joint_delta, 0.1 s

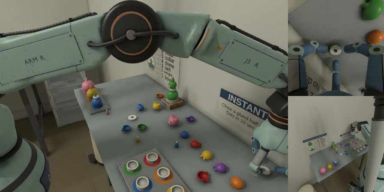R joints 28 61 45 5 66 -154, 580 -321 815, -1 0 -100, -57 82 0, 40, tips 0 -28 133, 24 14 133, -25 14 132. Torso joints 239. Base. Camera 145 -501 1239, 38 79 -47, 89 -45 -4

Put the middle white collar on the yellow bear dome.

R500504495500500500499t500501499i500500499m501500499
